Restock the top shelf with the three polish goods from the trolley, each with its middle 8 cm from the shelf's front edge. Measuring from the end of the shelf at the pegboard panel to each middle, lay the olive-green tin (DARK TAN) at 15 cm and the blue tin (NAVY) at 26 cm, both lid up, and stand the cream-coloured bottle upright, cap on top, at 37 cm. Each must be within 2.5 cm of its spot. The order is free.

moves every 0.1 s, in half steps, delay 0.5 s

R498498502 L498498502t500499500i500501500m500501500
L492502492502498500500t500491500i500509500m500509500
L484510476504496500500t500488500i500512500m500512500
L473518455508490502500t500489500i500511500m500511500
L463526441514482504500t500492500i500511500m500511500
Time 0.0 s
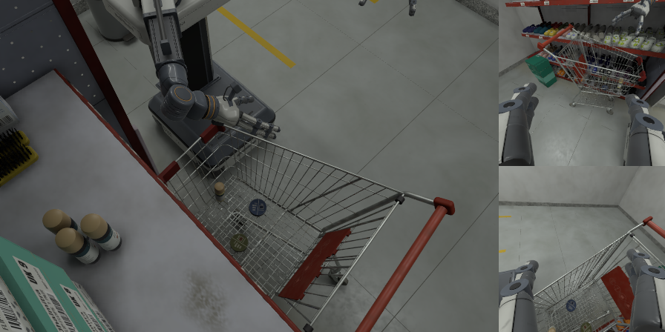C563 R509724401581554522540476412126t500425646i512574647m488574647e454692412 L606715494472547416407510536126t500575645i512426647m488426647e599688552

L451534425518476506500t500493500i500511500m500511500
L444540411522470506500t500494500i500511500m500511500
L440544403522466506500t500494500i500511500m500511500
L438546401520464506500t500494500i500511500m500511500
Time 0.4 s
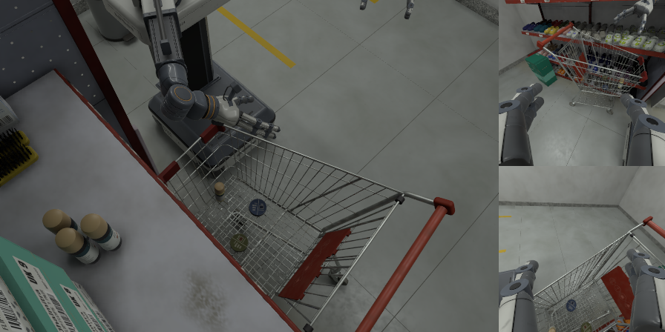C563 R509724401581554522540476412126t500425646i512574647m488574647e454692412 L604717491474549417407509535112t500565646i512436647m488436647e597688550

L438548399516462508500t500493500i500511500m500511500
L438548399514464508500t500492500i500511500m500511500
L438548399512464508500t500491500i500512500m500512500
L440548399510464508500t500491500i500512500m500512500
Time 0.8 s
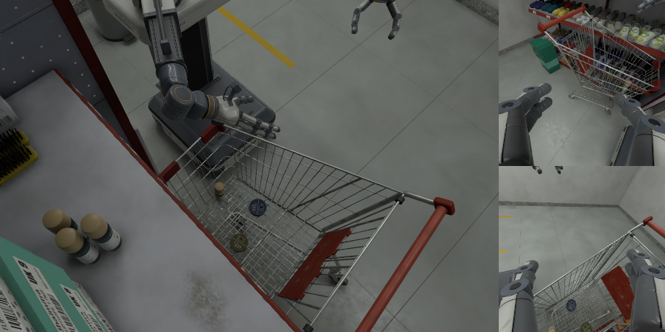C563 R509724401581554522540476412126t500425646i512574647m488574647e454692412 L595725474486559421402501518091t500557646i512449647m488449647e583690537

L440548399508464510500t500491500i500505500m500505500
L440550399506466510500t500491500i500505500m500505500
L442550399506466512500t500489500
R500496502 L442550399504464512500t500497499i500505499m500505499
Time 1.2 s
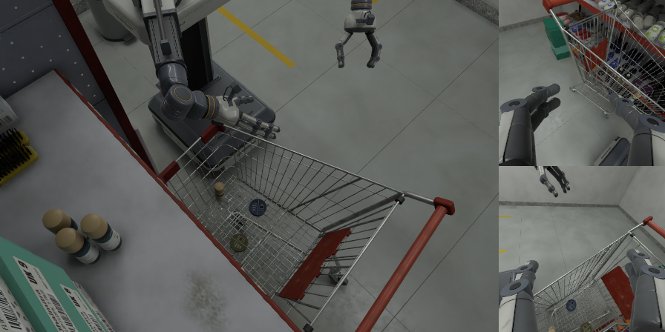C563 R508724401581554522540476412126t500425646i512574647m488574647e454692412 L582736453502568427400495492070t500548646i512462647m488462647e564694517

L444548399502462512500t500488497i500511497m500511497
L442550399500462514500t500496499i500502499m500502499
L446550401500462514500t500488498i500506499m500506499
L450554407498462514500t500501501i500494501m500494501
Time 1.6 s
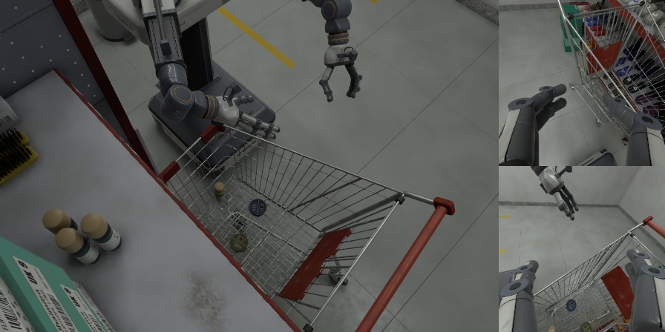C563 R508724401581554522540476412126t500425646i512574647m488574647e454692412 L570747432515573433406489467051t500538646i512470647m488470647e549700496

L463556421498468510500i500495501m500495501
L479562442498478506500
L495562462498488504500
L504560476
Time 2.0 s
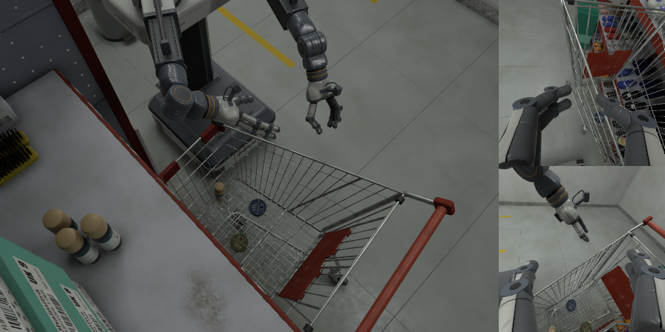C563 R509724401581554522540476412126t500425646i512574647m488574647e454692412 L559758410525576440420482443035t500528644i512477645m488477645e535708473

L510548484
L510538490500500500500
L504524496
L502508500
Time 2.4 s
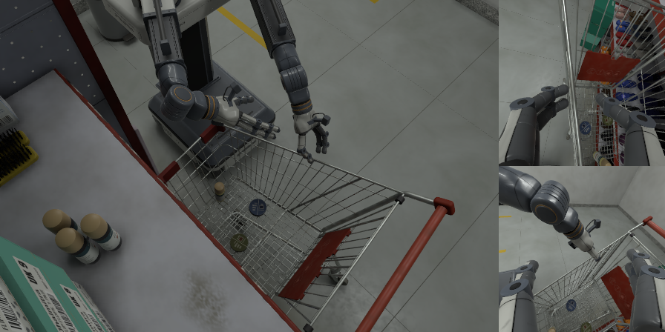C563 R508724401581554522540476412126t500425646i512574647m488574647e454692412 L552771395532577445434477429040t500529645i512472646m488472646e526718454

hold
hold
hold
hold
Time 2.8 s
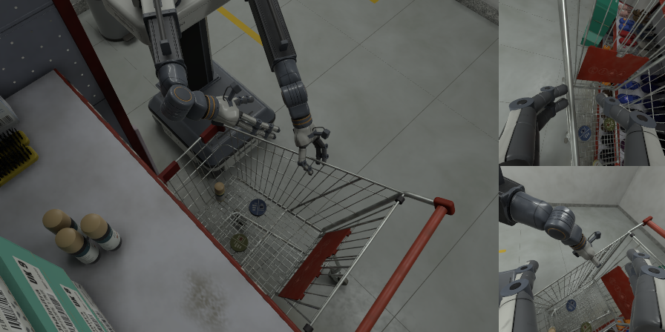C563 R508724401581554522540476412126t500425646i512574647m488574647e454692412 L554782392532577446435477428040t500529645i512472646m488472646e527727449

hold
L498494504
hold
L500494504
hold
L500496502
L500496502t500496500i500504500m500504500
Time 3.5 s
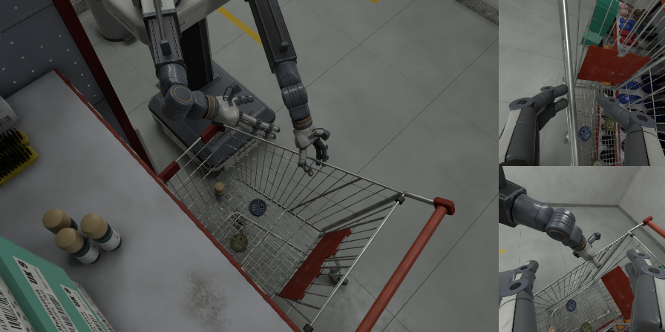C563 R509724401581554522540476412126t500425646i512574647m488574647e454692412 L554782391532577446435476428040t500529645i512472646m488472646e527729448

L504498506
L508500512t500496500i500504500m500504500
L510500512t500496500i500504500m500504500
L508500510t500496500i500504500m500504500
Lt500496500i500504500m500504500
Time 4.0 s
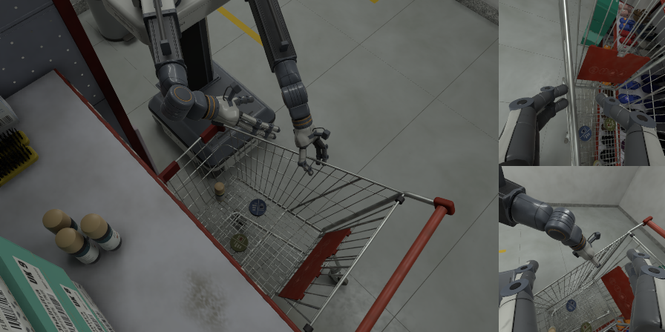C563 R509724401581554522540476412126t500425646i512574647m488574647e454692412 L554782392532577446435476428040t500529645i512472646m488472646e527728449

L500498504t500496500i500504500m500504500
Lt500496500i500504500m500504500
Lt500496500i500504500m500504500
Lt500496500i500504500m500504500
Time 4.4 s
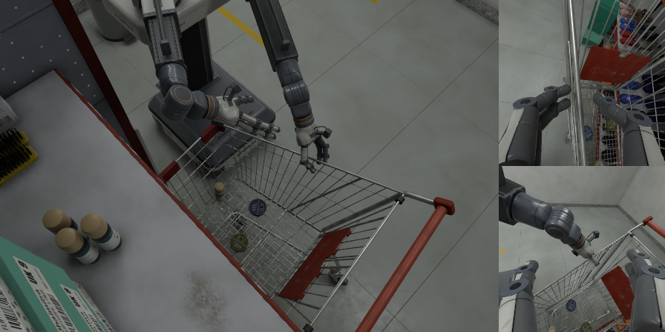C563 R509724401581554522540476412126t500425646i512574647m488574647e454692412 L556782393532577446435476428030t500524645i512477646m488477646e529729450

Lt500496500i500504500m500504500
Lt500496500i500504500m500504500
Lt500496500i500504500m500504500
Lt500496500i500504500m500504500
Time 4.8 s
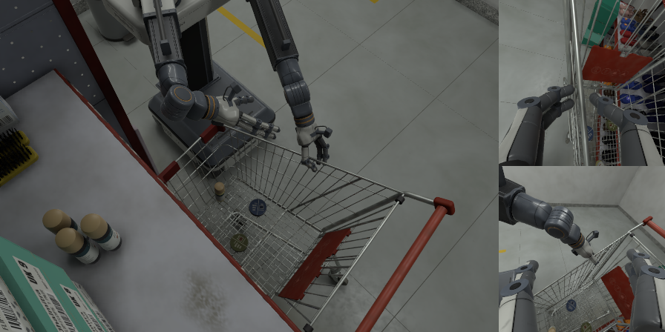C563 R509724401581554522540476412126t500425646i512574647m488574647e454692412 L556782394532577446435476428021t500519645i512481646m488482646e529729451

Lt500496500i500499500m500504500
Lt500496500i500499500m500504500
Lt500496500m500504500
Lt500496500m500504500
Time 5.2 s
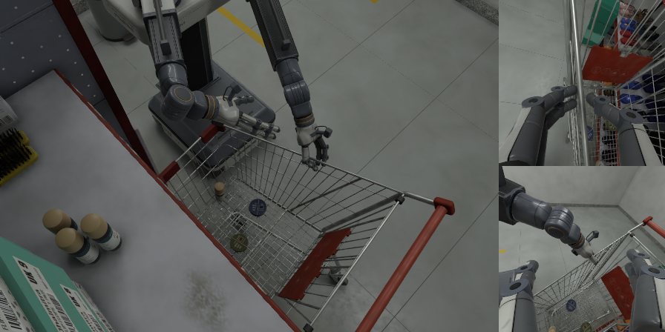C563 R509724401581554522540476412126t500425646i512574647m488574647e454692412 L556782394532577446435476428011t500514645i512486646m488486646e529729451

Lt500496500m500504500
L498496506t500496499i500504499m500503499
L498496510t500488494i500512496m500510496
L494496516500502500500t500479487i500520492m500517491
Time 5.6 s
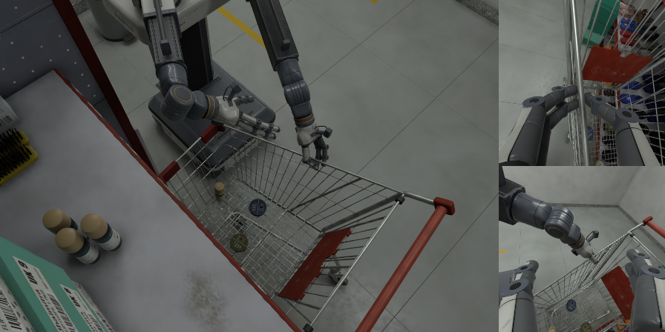C563 R509724401581554522540476412126t500425646i512574647m488574647e454692412 L556782394532577446435476428005t500510645i512486647m488491646e529729451

L492498522t500476484i500520490m500519489
L489498530500504500500i500517492
L487496536i500517492
R500496504 L487496540500506500500
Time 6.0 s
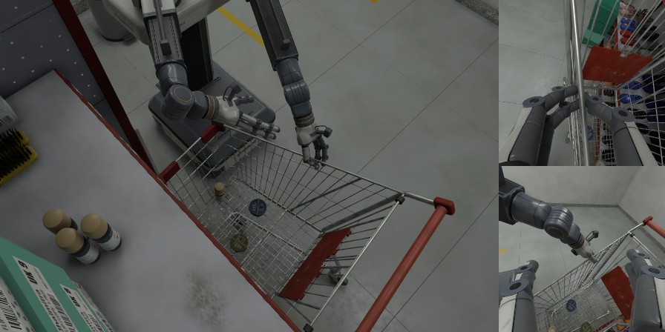C563 R509724401581554522540476412126t500425646i512574647m488574647e454692412 L556782394532577446435476428000t500505645i512487646m488494646e529729451

L489496542m500516491
L491496544500506502500
L493496542498506502500
R500496504 L495496538498506502500
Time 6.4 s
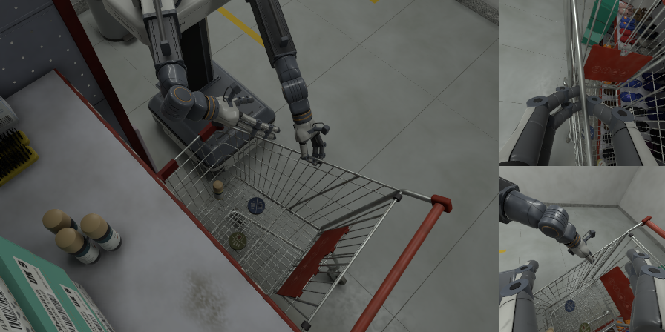C563 R508724400581554522540476412126t500425646i512574647m488574647e454692412 L554783397532577445434477429000t500504644i512492645m488498644e528729454

L497496534
L497496528500504500500
L498496522
L500496516
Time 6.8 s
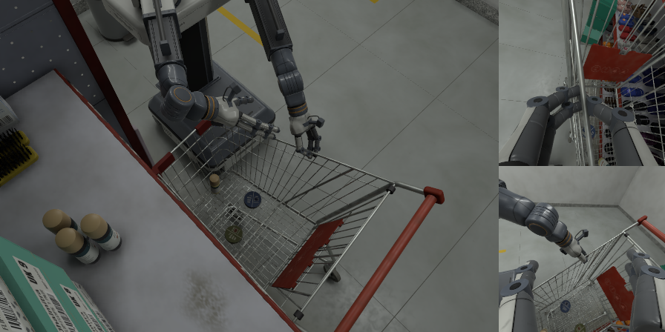C563 R508724400581554522540476412126t500425646i512574647m488574647e454692412 L550782404530578445432477431000t500504644i512492645m488499644e525728460

Lt500477485
hold
hold
R496516500494500502500t500506500i500494500m500494500
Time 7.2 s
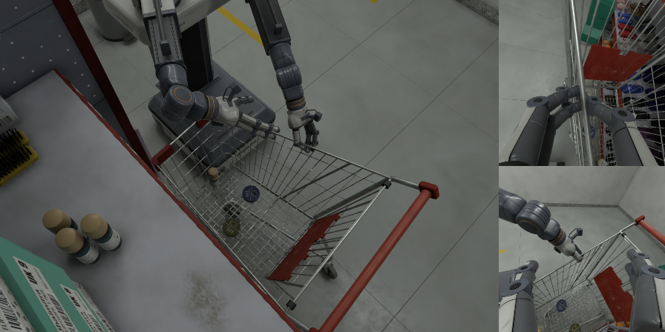C563 R508724400581554522540476412126t500425646i512574647m488574647e454692412 L549782409530577444431477432000t500503644i512492645m488499644e524728466

R492536496488500506500t500512500i500488500m500488500
R488556494474502514500t500511500i500489500m500489500
R488566492462502519500t500509499i500490499m500490499
R488572494454502523500t500507500i500490500m500490500
R490574494452500525500t500506500i500496500m500496500
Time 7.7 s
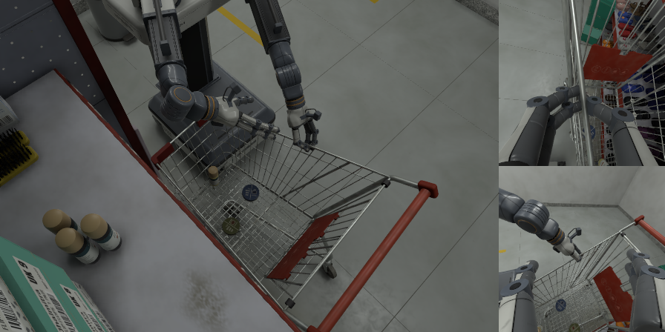C563 R508724400581554522540476412126t500425646i512574647m488574647e454692412 L549782409530577444431477432000t500503644i512492645m488499644e524728467

R488576494451500527500t500506500i500496500m500496500
R488580494453500529500t500502501i500494500m500494500
R486586492455498531500t500498500i500498500m500498500
R484594488455496533500t500499500i500499500m500499500
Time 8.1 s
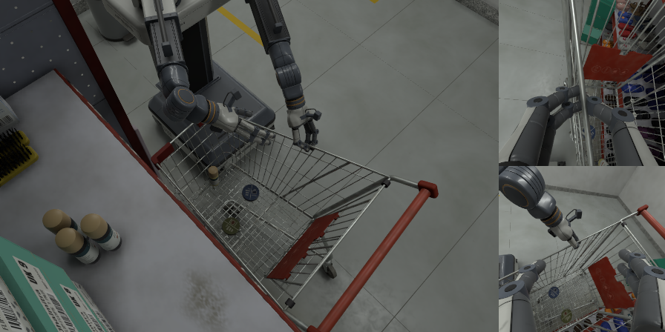C563 R506735398576563512542465416106t500438646i512561647m488561647e454697416 L549782409530577444431477432000t500503644i512492645m488499644e524728467

R480604486457494535500t500512500i500491500m500491500
R478610484461492539500t500503500i500501500m500501500
R474616480467490541500t500500499 Li500518491
R472618477473488542500
